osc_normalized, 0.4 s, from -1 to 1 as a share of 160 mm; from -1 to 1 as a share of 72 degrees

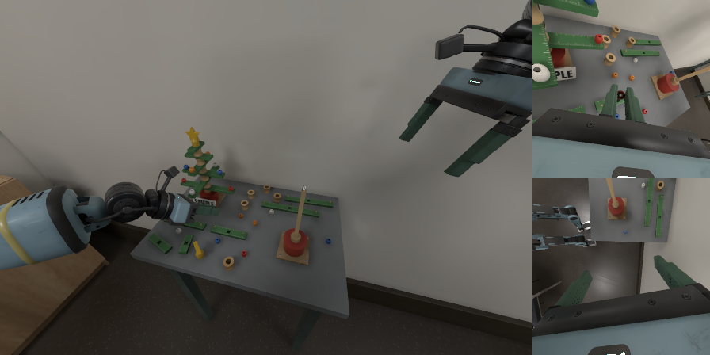R 492 -296 1139, 0 26 -97, 100 0 0, 110. L 562 156 897, 41 -69 -60, -67 -67 31, 14. Base. Head 0 38. Camera 209 0 1298, 79 0 -62, 0 -100 0

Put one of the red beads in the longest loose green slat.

[0.000, 0.000, 0.000, 0.000, 0.000, 0.000, -1.00, 0.336, -0.465, -0.031, 0.165, 0.059, 0.109, 0.99, 0.000, 0.000, 0.000, 0.000, 0.000]
